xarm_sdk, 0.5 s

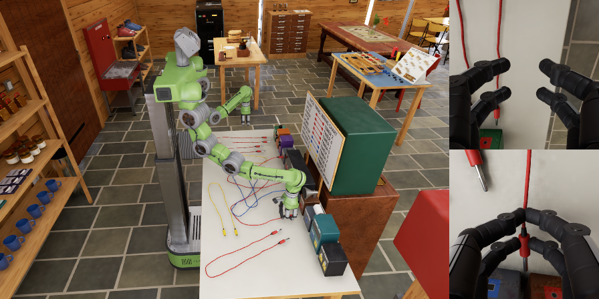R 515 -444 841, -7 -2 -100, -21 98 0, 0, tips 19 -3 145, 18 6 146, -18 11 145, -18 -11 145. L 400 411 903, -1 0 -100, 0 100 0, 30, tips 18 23 147, 18 -23 147, -18 -23 147, -18 23 147. Base. Camera 186 -1363 1918, 2 82 -57, 100 -5 -3
right.set_servo_cartesian([514.9, -444.4, 841.1, -179.9, -3.9, -168.0])
right.set_gripper_position(0)
right.move_thumb(18.7, -3.3, 145.4)
right.move_index(18.4, 6.0, 146.5)
right.move_middle(-18.4, 10.9, 145.2)
right.move_ring(-18.4, -11.0, 145.4)
left.set_servo_cartesian([399.6, 410.8, 902.8, 179.9, -0.3, -179.9])
left.set_gripper_position(202)
left.move_thumb(18.4, 23.2, 146.8)
left.move_index(18.4, -22.9, 146.8)
left.move_middle(-18.4, -22.9, 146.8)
left.move_ring(-18.4, 22.9, 146.8)
base.move(0.0, 0.0, 0.0)

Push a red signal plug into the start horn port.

right.set_servo_cartesian([522.3, -382.8, 855.4, -180.3, -2.1, -179.8])
right.move_thumb(18.6, 28.2, 122.1)
right.move_index(18.4, -40.0, 107.7)
right.move_middle(-18.4, -33.3, 111.7)
right.move_ring(-18.4, 34.0, 110.8)
left.set_servo_cartesian([398.6, 411.9, 902.8, 180.0, -0.2, -179.9])
left.set_gripper_position(203)
left.move_thumb(18.4, 22.8, 147.4)
left.move_index(18.4, -22.6, 146.9)
left.move_middle(-18.4, -22.6, 146.9)
left.move_ring(-18.4, 22.6, 146.9)
base.move(-0.1, 0.0, 0.0)
